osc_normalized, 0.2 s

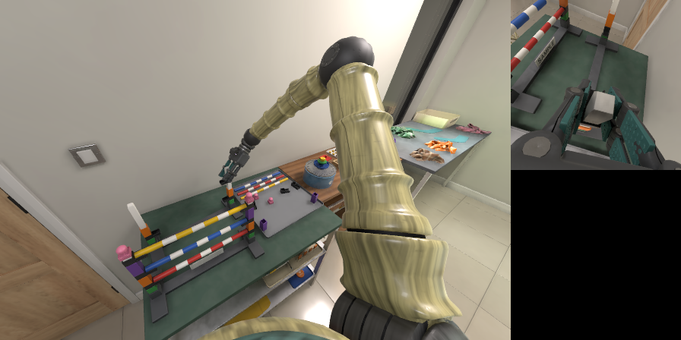R 776 -260 239, -7 70 -71, 99 10 0, 26. Base. Camera 127 -46 744, 71 -42 -57, -51 -86 0

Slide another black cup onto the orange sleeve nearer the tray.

[-0.001, 0.001, -0.186, 0.000, 0.000, 0.000, 0.65, 0.000, 0.000, 0.000]
